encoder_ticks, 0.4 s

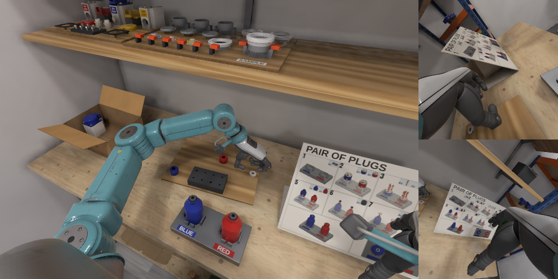R joints 116 21 -51 100 70 -113 66, 491 -75 343, 9 11 -99, 99 6 10, 96, tips 15 -12 123, 21 106 124, 4 106 125. L joints 104 58 -78 90 99 -69 -11, 573 276 138, -1 0 -100, -72 69 0, 24, tips 17 -19 106, 17 -74 108, 7 -43 74. Torso joints 247. Base. Camera 202 -31 668, 42 64 -65, 84 -55 0
3364,2289,1463,3183,2846,764,2802,96,15,-12,123,21,106,124,4,106,125,3228,2707,1158,3075,3176,1268,1921,24,17,-19,106,17,-74,108,7,-43,74,247,0,0,2048

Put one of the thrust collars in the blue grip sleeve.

3364,2290,1463,3183,2847,764,2802,96,15,-12,123,21,106,124,4,106,125,3157,2586,1183,2748,3228,1265,1632,24,17,-19,106,17,-74,108,7,-43,74,247,0,0,2048
